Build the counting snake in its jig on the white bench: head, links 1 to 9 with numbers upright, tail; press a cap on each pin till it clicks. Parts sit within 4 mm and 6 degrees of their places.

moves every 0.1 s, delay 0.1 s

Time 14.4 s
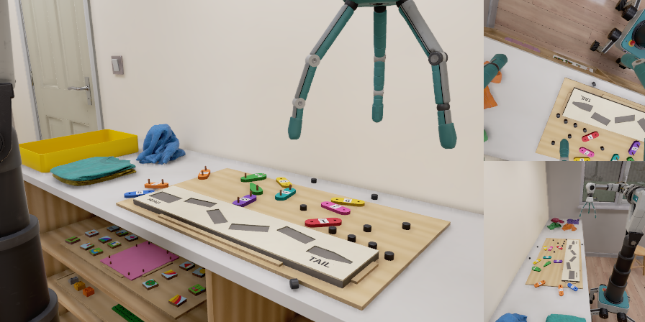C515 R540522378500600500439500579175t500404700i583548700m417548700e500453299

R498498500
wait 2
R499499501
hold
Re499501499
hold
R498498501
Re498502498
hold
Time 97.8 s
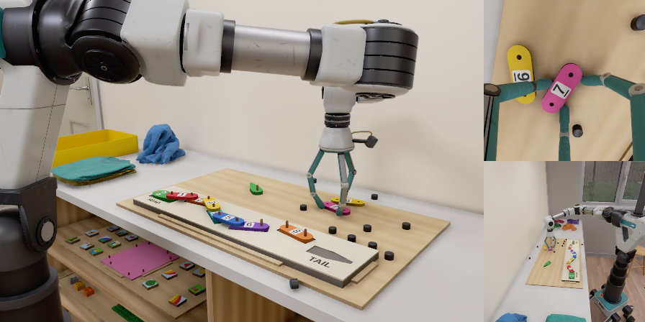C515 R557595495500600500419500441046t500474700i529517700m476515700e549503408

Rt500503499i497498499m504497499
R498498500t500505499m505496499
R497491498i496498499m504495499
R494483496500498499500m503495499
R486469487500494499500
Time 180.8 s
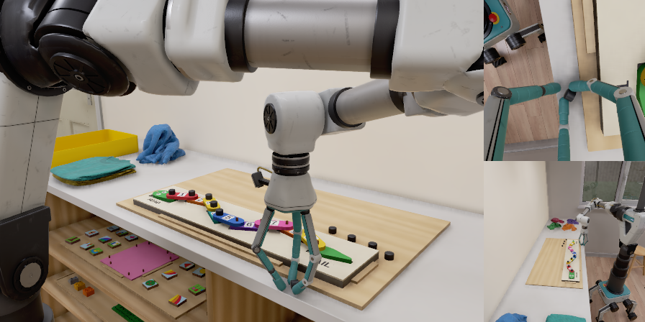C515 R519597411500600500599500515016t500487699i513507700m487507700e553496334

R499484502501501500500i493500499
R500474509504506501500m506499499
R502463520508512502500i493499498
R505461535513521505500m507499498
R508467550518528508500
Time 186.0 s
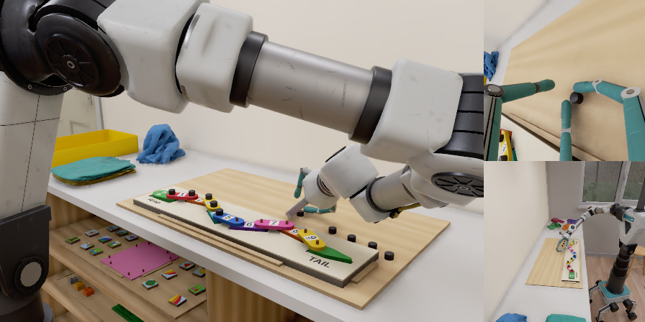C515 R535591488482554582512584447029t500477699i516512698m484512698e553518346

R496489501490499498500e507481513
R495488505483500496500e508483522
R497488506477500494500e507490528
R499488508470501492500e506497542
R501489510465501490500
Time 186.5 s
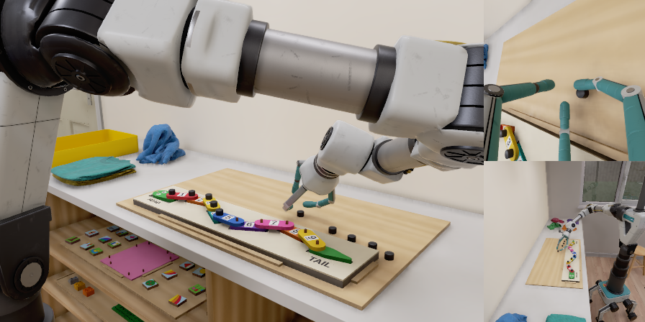C515 R533587488482566573515575436032t500477699i519511699m481511699e556511351

R499491512462501490500
R498495512460501489500
R497499512460501489500
R495503511461501489500
R495504509467500491500
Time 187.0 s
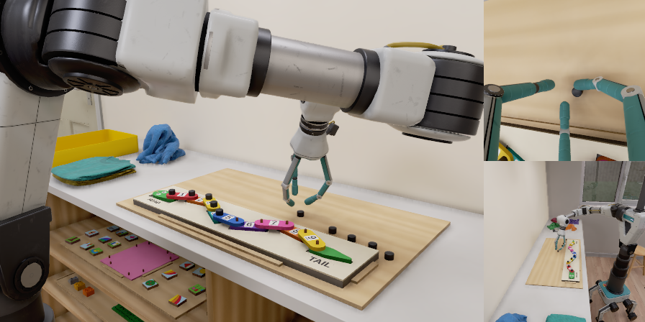C515 R534587490492594533520534408032t500477699i519511699m481511699e556512379

R495504506475500493500
R497502503484500496500
hold
hold
hold
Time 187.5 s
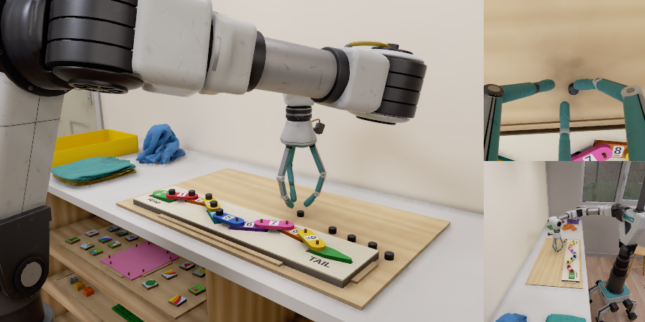C515 R533589491500600500521500402032t500477699i519511699m481511699e550512403

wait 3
R499499499
R500500499
hold
hold
R499499499
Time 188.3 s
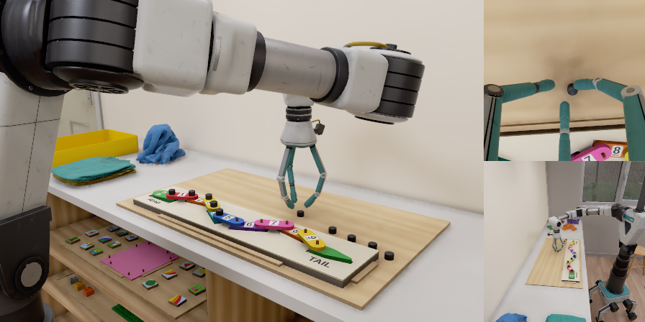C515 R534590491500600499521500402032t500477699i519511699m481511699e550512403

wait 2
R499496498
R500493496
R501494493501499499500
R502497491
R502502491501498500500
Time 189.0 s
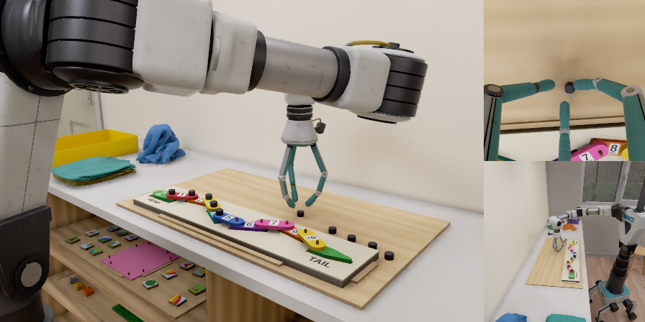C515 R534589489500600500522500402032t500477699i519511699m481511699e550511402

R501504493
R500503496
R499501498
hold
hold
R499506499t500505500i497498500m503498500
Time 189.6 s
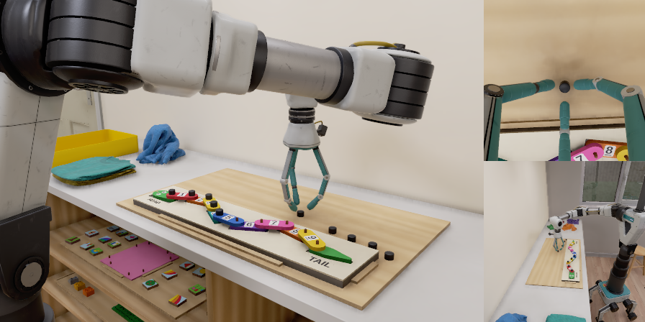C515 R535590487500600500523500403032t500477699i519511699m481511699e551512399

R499513499499500500500
R499514499t500505500i497498500
R499510500t500505500i497498500m503498500
Rt500505500i497498500
Rt500505500i497498500m503498500
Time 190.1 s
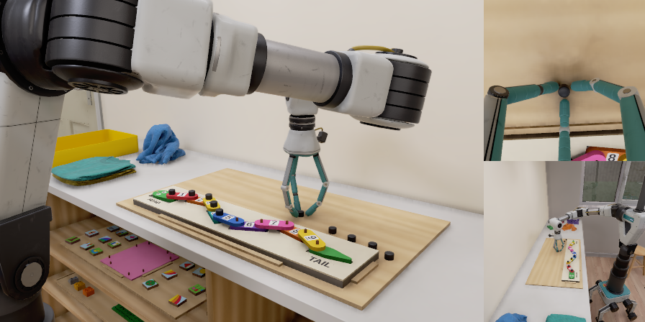C515 R535594487500600499523500403020t500485699i515509699m485509699e551513400

Rt500505500i497498500m503498500
R499497499t500505500i496498500
R498491498t500501500i499500500m499500500
R495482496t500504498i495497498m505497498
R485469491
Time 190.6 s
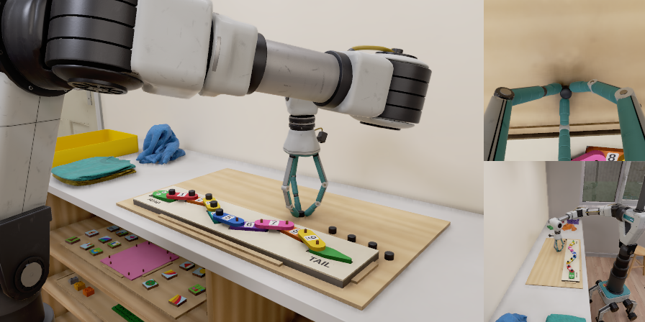C515 R535594487500600499523500403015t500489700i513508700m486508699e551513400

R474460484t500505498i495496498m506496498
R459463475
R448472468t500504499i495496498
R441483463m505497499e504495490
R438492461
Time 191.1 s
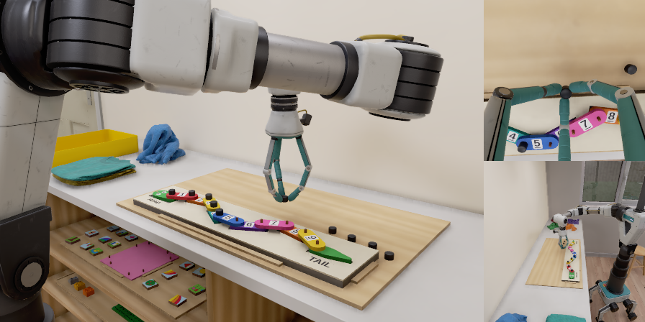C515 R522581479500600500523500403014t500489699i513507699m488507699e553509397

R440498462
R444502464
R455504472
R468504480
R481503488
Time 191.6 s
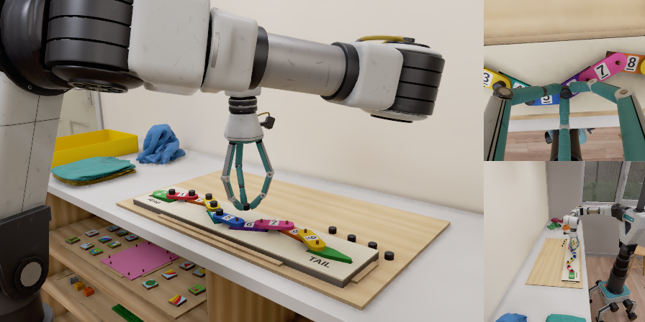C515 R500581466500600500523500403014t500489699i513507699m488507699e553510395

hold
hold
hold
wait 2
R498500501
R497501501
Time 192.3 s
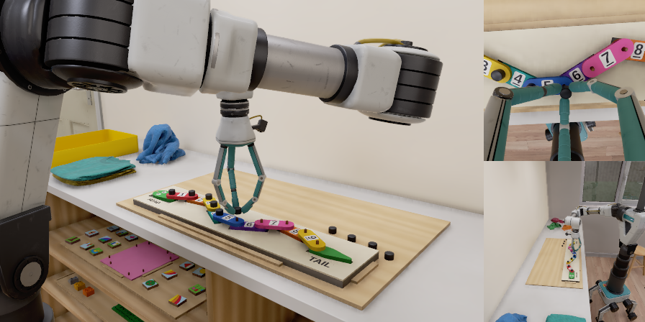C515 R497582464500600500523500403014t500489699i513507699m488507699e553511396

R497503501
R497504501
R498506500
R498507500501500499500
R499508500
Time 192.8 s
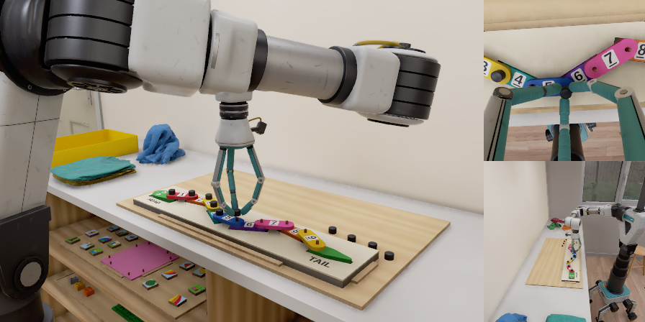C515 R496584465500600500523500403014t500489699i513507699m488507699e552512396

R499507500
Ri494498498m506497498
R499502499
hold
hold
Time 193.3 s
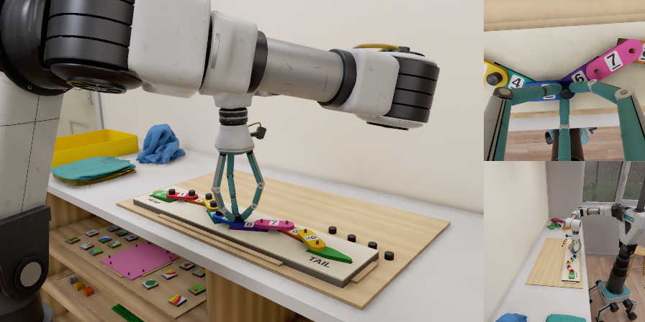C515 R497586465500600500523500403014t500489699i512508699m488507699e552513396

hold
Rt500502499i497498499m503499499
R498500500t500501500i500500501m500500501
Rt500499500i501501500m499501500
R499499500t500498500i501501500m499501500
R499496499t500497500i502501500m498501500
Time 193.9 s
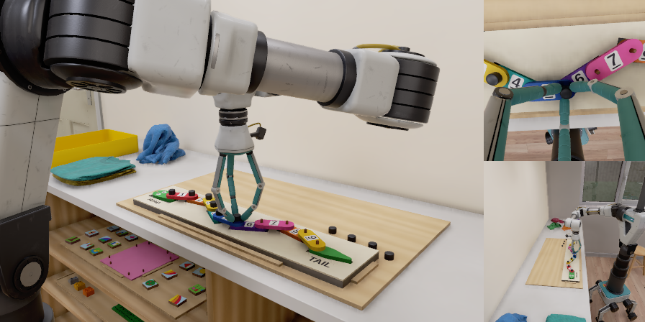C515 R497586465500600500523500403015t500489700i513508700m487508700e552513396

R499493499t500497500i502501500m497501500
R499487497t500491500i507503500m493503500
R500484495i505502500m495502500
R501486489t500494500
R503491483
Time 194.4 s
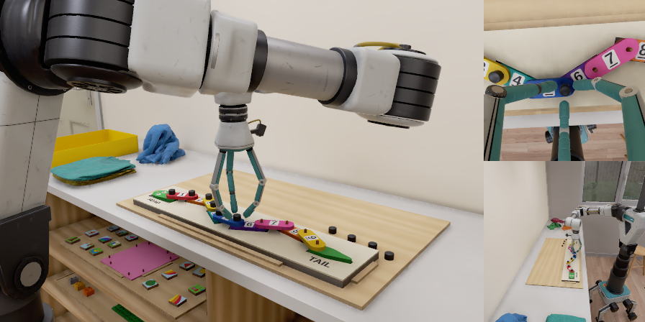C515 R497584464500600500523500403030t500480699i519511700m481511700e553512396

R503498483
R502503486
R501507492
R499510496
R499511498
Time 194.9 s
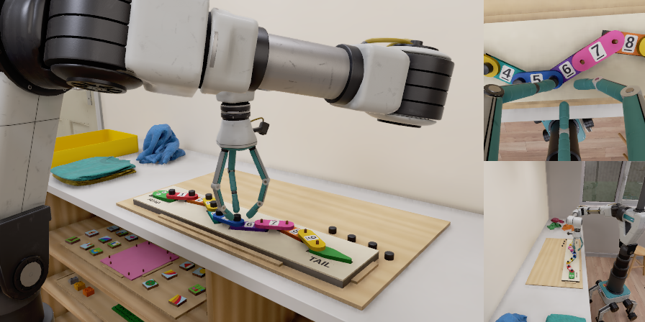C515 R498583459500600501523500403032t500478699i519511700m480511700e554511391

R499512498
R499511498t500499501
hold
Rt500497502
hold
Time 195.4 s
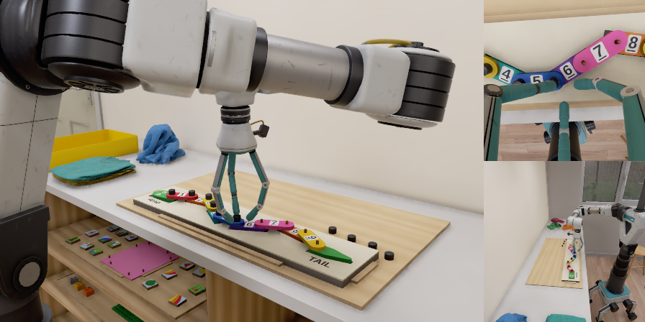C515 R498584459500600502523502403031t500480698i519511700m480511700e554511390

Rt500496503
Rt500495503
R500506497
R500499497t500494504
R500490497
R502482498t500495503
R509479500
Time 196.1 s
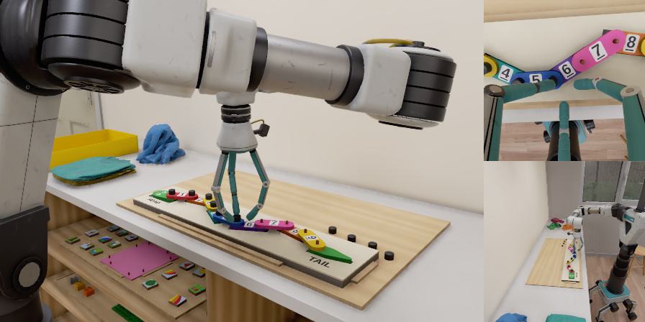C515 R498583459500600502523502403033t500477701i519511700m480511700e554511390

R521482502t500502499
R538490504t500503498e507488478
R555496506t500503498e508489471
R568498507e508489467
R574498507e507491468
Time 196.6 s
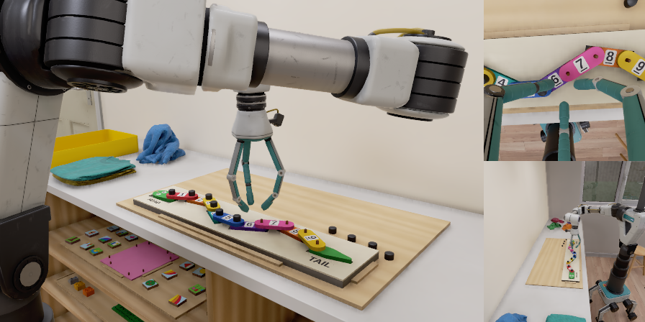C515 R508578460500600500523500403032t500477700i519511700m480511700e556507385

R576501507
R575506507
R569515507
R558526506
R542530504
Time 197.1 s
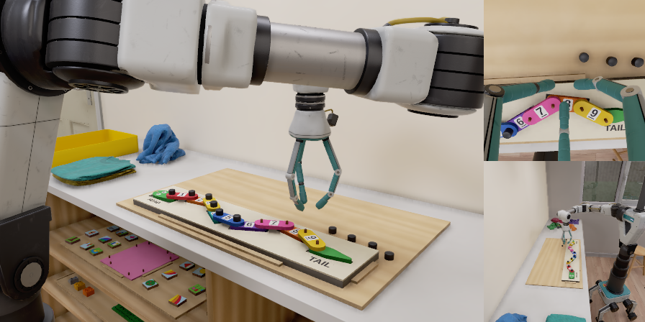C515 R538580462500600500523500403032t500478700i519511700m480511700e558505375

R524528502
R511519501
R503511500
hold
hold
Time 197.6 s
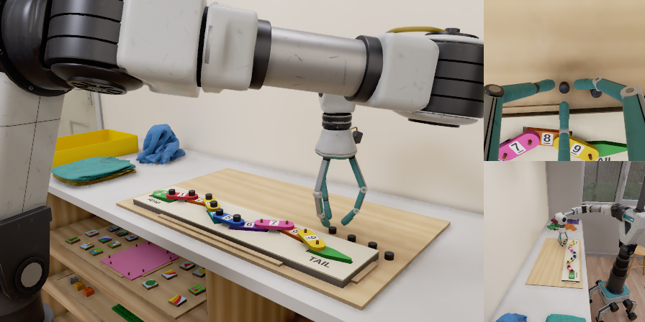C515 R550590463500600500523500403032t500478700i519511700m480511700e557508375

hold
hold
R497505498500501500500t500506500i495497500m505497500
R496511498500501501500
R497512498t500506500i495497500m505497500
R498509498t500506500i495497500m505497500
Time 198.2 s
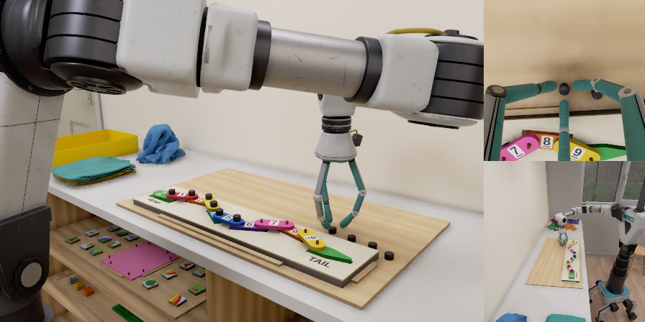C515 R549592463500600500523500403024t500482700i516509700m484509700e557508374

R498504499t500506500i495497500m505497500
R498500499t500506500i495497500m505497500
Rt500503499i497498499m503499499
R499498500t500505498i494496497m506497497
R498492500
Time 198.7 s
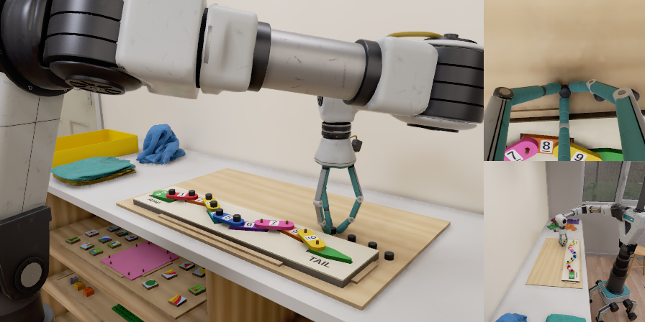C515 R549594463499600500523500403014t500488700i512507700m488507700e557509374

R494483499
R484469499i494497498
R472460498
R458463497
R446472497e500493509
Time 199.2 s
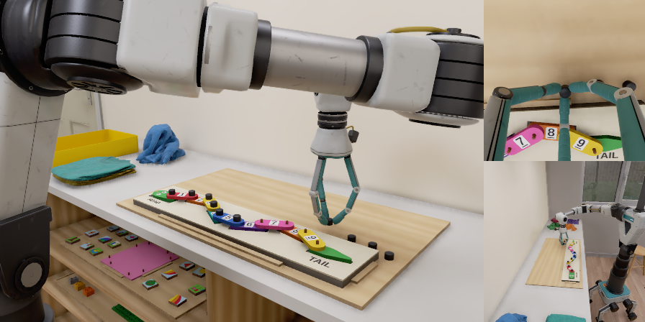C515 R545587462499600501523501403014t500488700i512507700m488507699e558507374

R438485496
R435492496
R437498495499500500500
R442501495
R454503496
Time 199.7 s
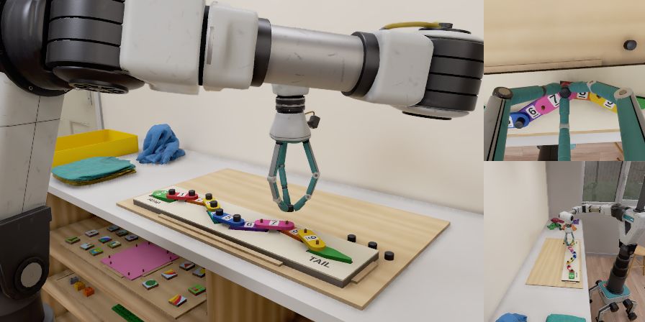C515 R523580462500600500523500403013t500488700i512507700m488507699e557506380

R466504497
R480502498
R490501499
hold
hold
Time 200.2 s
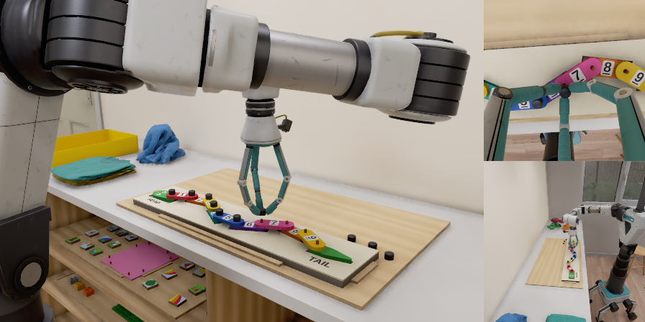C515 R510582461500600500523500403013t500488700i512507700m488507699e556509385

hold
R499500500
R499501501
R499503501
R498505500
R498507500
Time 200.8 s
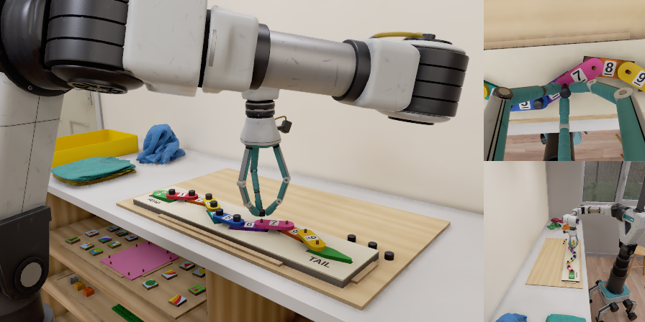C515 R510582462500600500523500403013t500488700i512507700m488507699e556509386

R499508500
R499508500
R499507500
hold
hold
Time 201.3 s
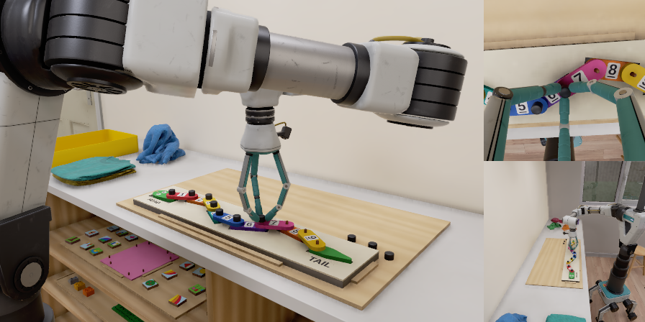C515 R510586462500600500523500403013t500488700i512507700m488507699e555510386

hold
R499500499t500503499i496497499m504498499
Rt500501500i499499500m501499500
Rt500499500i501500500m499500500
R499499499t500499500i501501500m499501500
R499497499t500498500i502501500m498501500
R499494499t500497500i502502500m498501500
R499488498t500493500i505503500m495503500
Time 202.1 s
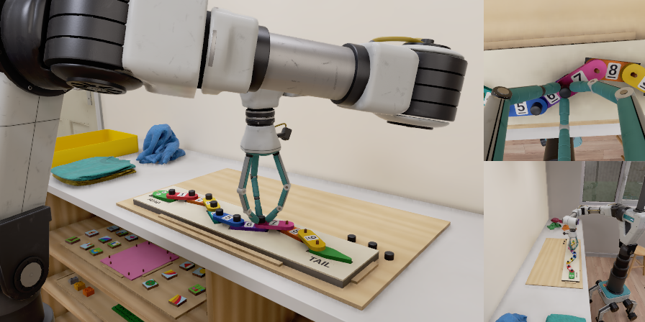C515 R510586461500600500523500403017t500487700i514508700m487508700e555510386

R499484496t500492500i505503500m494503500
R501486490m496503500
R502491484m498501500
R503498483
R502503486
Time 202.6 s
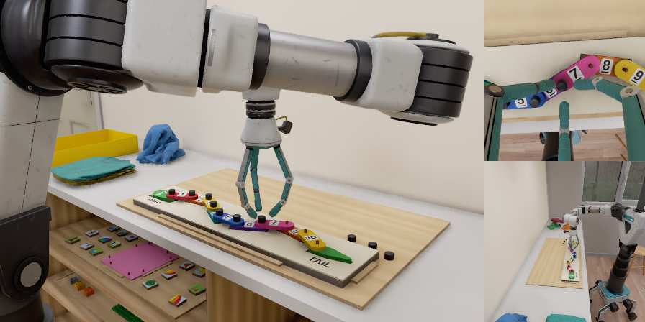C515 R510582459500600500523500403032t500478700i519512700m481511700e556509383

R501508492
R500511496
R499511498
R499512498
R499512498
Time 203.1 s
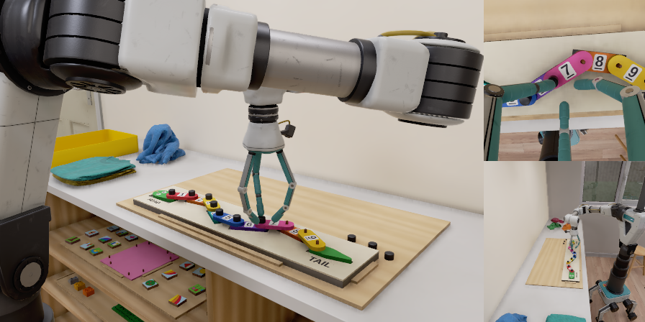C515 R511584456500600501523501403032t500478699i519512700m481511700e557509380

hold
hold
Rt500497502
Rt500496503
Rt500495503
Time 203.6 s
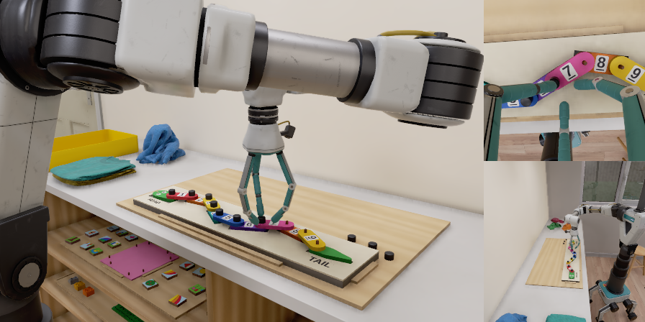C515 R511584457499600503523503403030t500480698i519512700m481511700e557509379

R500506497
R500499497
R500491497t500494504
R501482498t500495503
R508479499499503499500
R519483498500508500500t500502499e503488487
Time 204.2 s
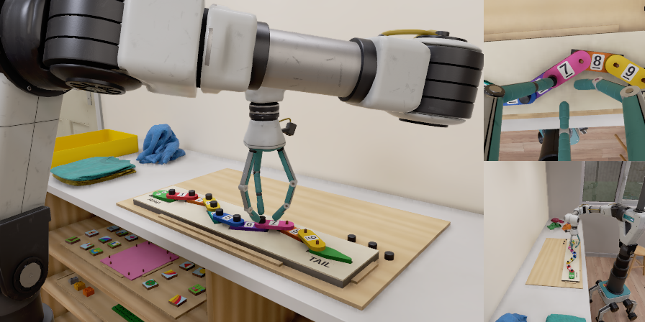C515 R512581456499600500523500403034t500474702i519512700m481511700e557508379

R534491497500514500500t500503498
R550496496500520500500t500503498
R560498496500524500500
R566498496500526500500
R567501495500527500500
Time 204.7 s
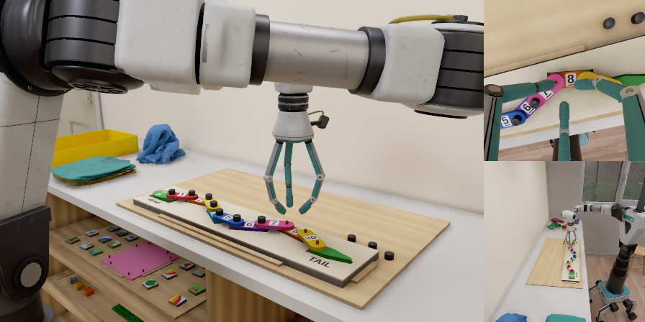C515 R528578454499600500500500400032t500477700i519512700m481511700e558505372

R567505495500526499500
R562514496500524499500
R552525497500520499500
R538531497500515499500
R522529498500509499500
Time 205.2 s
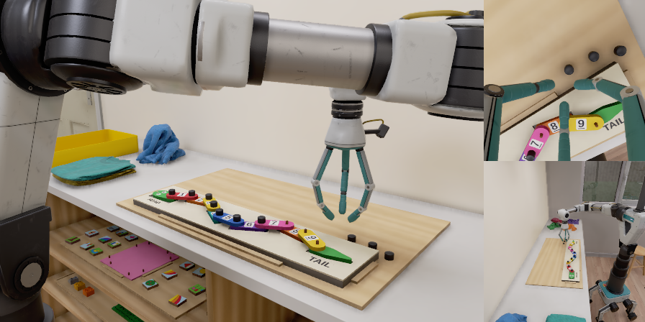C515 R553584452499600500468500405032t500477700i519512700m481511700e558504364

R510520498500505499500
hold
hold
hold
hold
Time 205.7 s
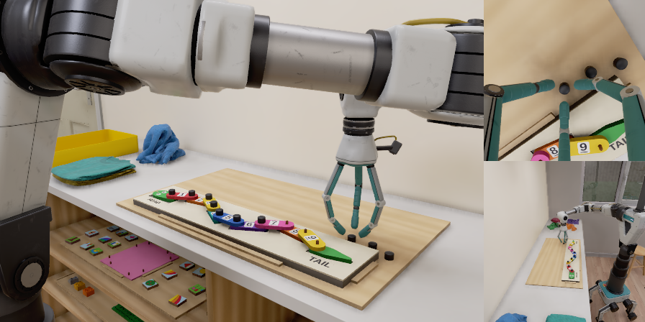C515 R557590452500600500462500408032t500477700i519512700m481511700e558506363

R497505500t500503500i497498500m503498500
R497511500t500505500i495496500m505497500
R497513500t500505500
R498509499t500505500i495497500m505497500
Rt500505500i495497500m505497500
Rt500505500i495497500m505497500
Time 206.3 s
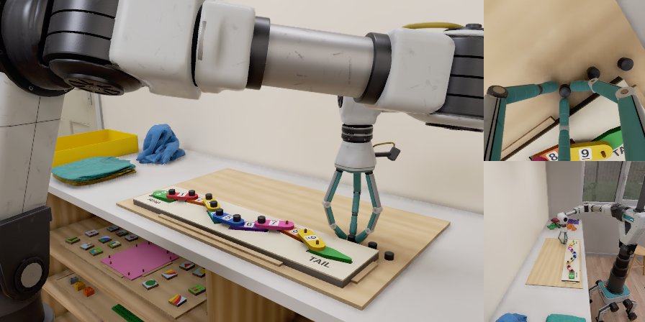C515 R557594452500600500462500408020t500483700i514508700m486508700e558507364

Rt500505500i494497500m501500500
R498498500t500504499i494497498m505498498
R497491500t500504498i493496497m507496497
R493482501
R482468503i494496497
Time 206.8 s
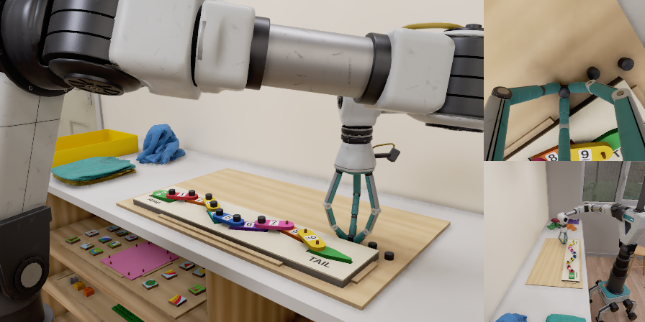C515 R557594452500600500462500408014t500487700i511507701m488507700e558507364

R468459504m506497498e501490505
R451460508e501491511
R438468510e500495520
R432483510
R434495510
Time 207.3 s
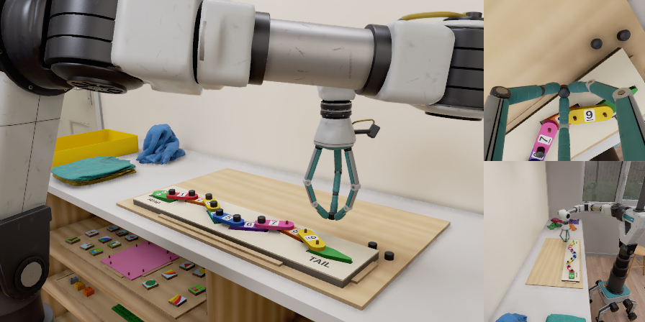C515 R544581455500600501462501408014t500486699i511506700m488506700e558504367

R446504508
R461507505
R477506502
hold
hold
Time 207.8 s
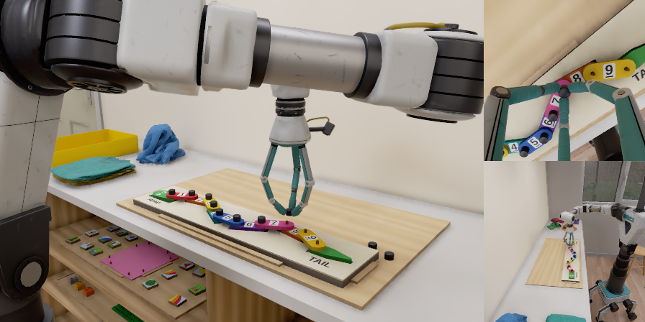C515 R524581458500600500462500408014t500486699i511506700m488506700e557507376

hold
hold
R499502500
R499505499
R499508499
R499508499
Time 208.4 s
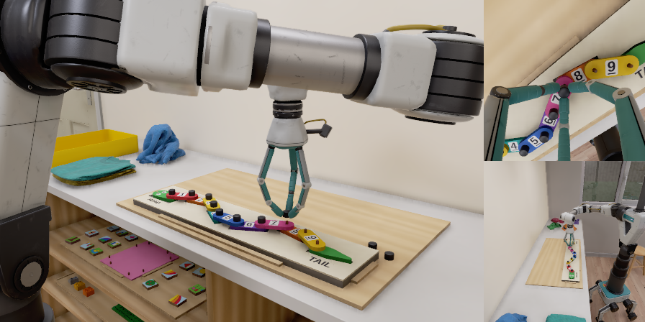C515 R523583458500600500462500408014t500486699i511506700m488506700e557507376

R499508500
R499506500
R499504500
hold
hold
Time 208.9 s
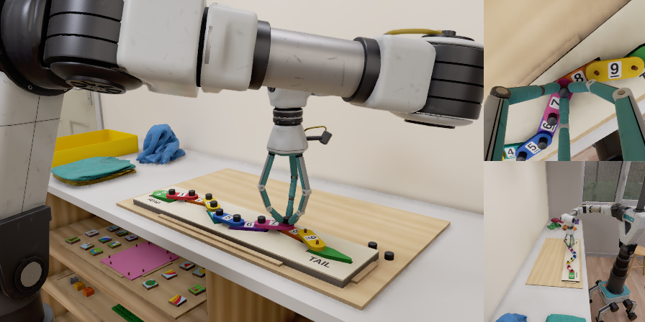C515 R524586458500600500462500408014t500486699i511506700m488506700e557508376

hold
R498500500t500503499i495498498m504498498
Rt500501500i498499500m501499500
Rt500499500i501500500m499500500
R499498499t500498500i501500500m499501500
R499496499t500498500i502501500m498501500
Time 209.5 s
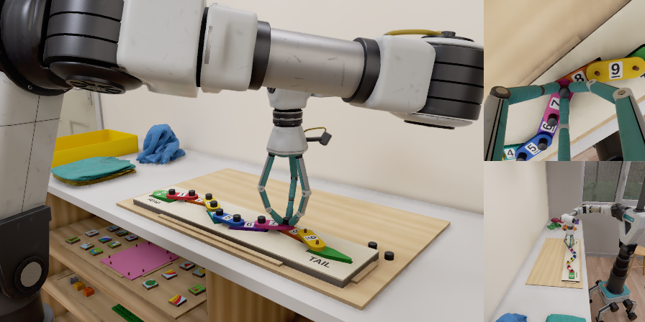C515 R523586458500600500462500408016t500486699i512507700m487507700e557508376

R499493499t500497500i502501500m498501500
R498488498t500495500i506503500m495503500
R497485496t500494500i506504499m494504500
R495486491
R493491486
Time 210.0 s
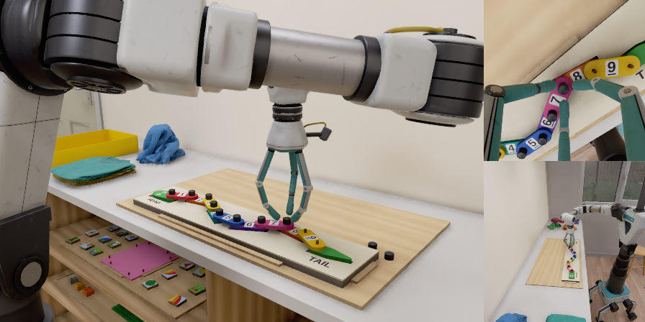C515 R523583457500600500462500408030t500479699i518510700m482510700e557508376

R493498485
R493503487
R495507492
R497510496
R499511499
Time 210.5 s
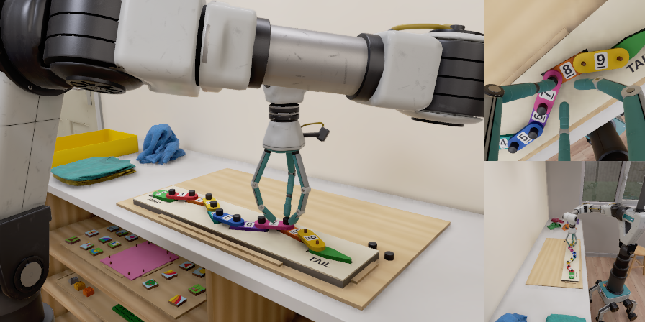C515 R521583453500600500462500408032t500478699i520512699m480511700e558507372

R499512499
R499512499
Rt500497502
hold
R498510497t500495503
